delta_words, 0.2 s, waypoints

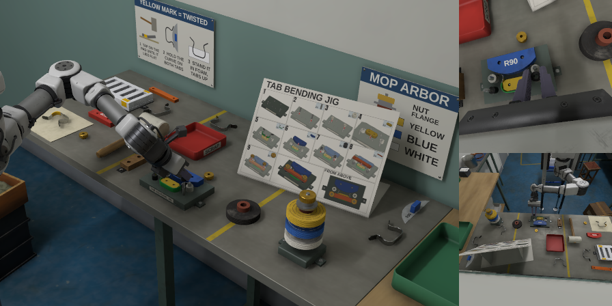R -110 925 1421, 43 77 47, 74 0 -68, 17. Base. Camera 1816, 1 52 86, 100 -2 0

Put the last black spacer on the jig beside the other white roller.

R left 1 down 3 near 3 tipaway 0 close 17 B500500500
